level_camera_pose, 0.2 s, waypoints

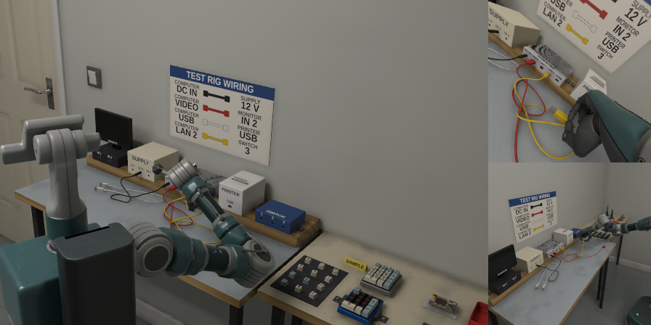R -110 803 1491, -1 99 16, 44 -14 89, 0, tips 18 38 107, 19 52 109, 7 45 63, -10 43 56, -22 42 51. Base. Camera 903, 2 39 92, 100 -5 0
R473701623499599516544486589000t500500500i500500500m500500500r500500500l500500500 B500500500

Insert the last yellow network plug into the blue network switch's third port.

R478701618489599499565508576000t502515490i504485489m500499500r500499500l501499501 B501500500
